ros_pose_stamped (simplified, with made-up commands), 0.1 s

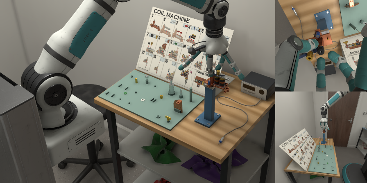R 672 -120 239, 0 0 -100, 91 41 1, 28, tips 0 -22 147, 110 -35 132, 13 18 147, -13 18 147, -111 -36 131. Base. Camera -444 -944 1162, 54 60 -59, 71 -70 -6
pose: {position: {x: 0.6716, y: -0.1202, z: 0.2394}, orientation: {x: 0.542, y: 0.841, z: 0.003, w: 0.001}}
gripper: {position: 0.0285}
thumb: {thumb_x: 0.0000, thumb_y: -0.0223, thumb_z: 0.1472}
index: {index_x: 0.1103, index_y: -0.0354, index_z: 0.1316}
middle: {middle_x: 0.0129, middle_y: 0.0178, middle_z: 0.1471}
ring: {ring_x: -0.0134, ring_y: 0.0179, ring_z: 0.1467}
little: {little_x: -0.1113, little_y: -0.0360, little_z: 0.1307}
base: {forward: 0.0000, left: 0.0000, turn_left: 0.000}

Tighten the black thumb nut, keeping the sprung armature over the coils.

pose: {position: {x: 0.6708, y: -0.1201, z: 0.2395}, orientation: {x: 0.365, y: 0.931, z: 0.002, w: 0.000}}
gripper: {position: 0.0280}
thumb: {thumb_x: 0.0000, thumb_y: -0.0230, thumb_z: 0.1471}
index: {index_x: 0.1137, index_y: -0.0365, index_z: 0.1281}
middle: {middle_x: 0.0129, middle_y: 0.0178, middle_z: 0.1472}
ring: {ring_x: -0.0129, ring_y: 0.0174, ring_z: 0.1466}
little: {little_x: -0.1127, little_y: -0.0367, little_z: 0.1293}
